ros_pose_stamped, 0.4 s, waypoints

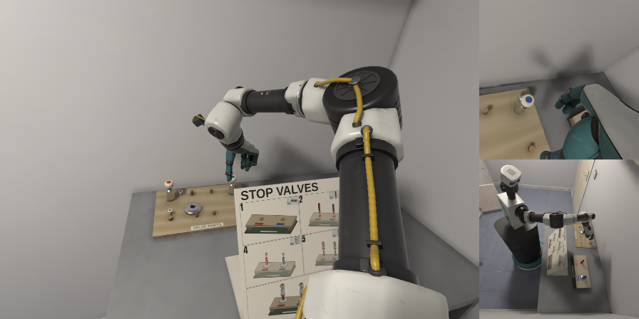R 427 -603 1017, 1 1 -100, 0 -100 -1, 68, tips 15 5 124, 24 88 125, 6 88 125, -10 40 66, -21 39 59. Base. Head -55 26. Camera 84 -86 1406, 48 -73 -49, -81 -58 7
pose: {position: {x: 0.4271, y: -0.6034, z: 1.0171}, orientation: {x: -1.000, y: -0.002, z: -0.003, w: 0.004}}
gripper: {position: 0.0678}
thumb: {thumb_x: 0.0152, thumb_y: 0.0054, thumb_z: 0.1242}
index: {index_x: 0.0239, index_y: 0.0882, index_z: 0.1253}
middle: {middle_x: 0.0059, middle_y: 0.0882, middle_z: 0.1254}
ring: {ring_x: -0.0098, ring_y: 0.0401, ring_z: 0.0660}
little: {little_x: -0.0212, little_y: 0.0392, little_z: 0.0595}
base: {forward: 0.0000, left: 0.0000, turn_left: 0.000}
head: {pan: -0.957, tilt: 0.452}

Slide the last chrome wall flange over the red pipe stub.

pose: {position: {x: 0.4315, y: -0.5987, z: 1.0184}, orientation: {x: -1.000, y: -0.003, z: -0.001, w: 0.001}}
gripper: {position: 0.0677}
thumb: {thumb_x: 0.0151, thumb_y: 0.0046, thumb_z: 0.1243}
index: {index_x: 0.0239, index_y: 0.0881, index_z: 0.1253}
ring: {ring_x: -0.0100, ring_y: 0.0399, ring_z: 0.0657}
little: {little_x: -0.0210, little_y: 0.0391, little_z: 0.0595}
base: {forward: 0.0007, left: 0.0005, turn_left: 0.000}
